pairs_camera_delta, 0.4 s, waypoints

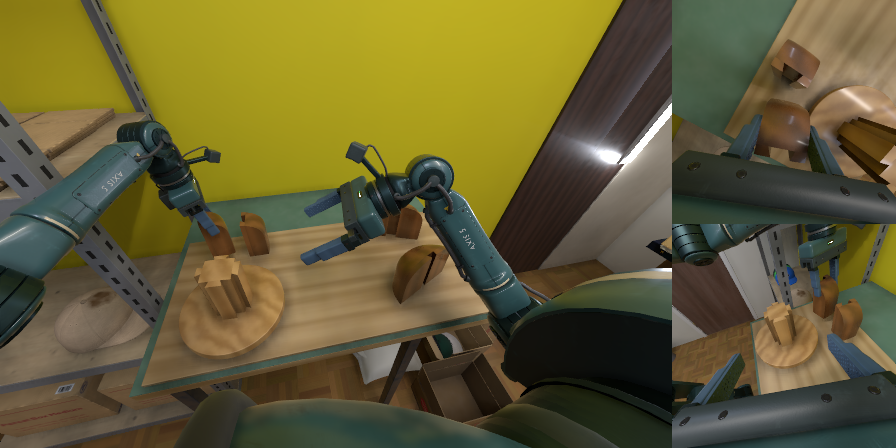R -43 13 428, -87 40 29, -5 -65 76, 110. L -295 -4 578, 18 68 71, 51 56 -65, 56. Base. Head -22 40. Camera 516, 0 -76 -65

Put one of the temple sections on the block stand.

R: position x=+0 y=+0 z=+0 | L: position x=+17 y=-19 z=-53 rotation rx=+0.3 ry=-19.0 rz=-16.0 grip=-10 | base forward=+0 left=+0 turn_left=+0.0 | head pan=+0.1 tilt=+0.0
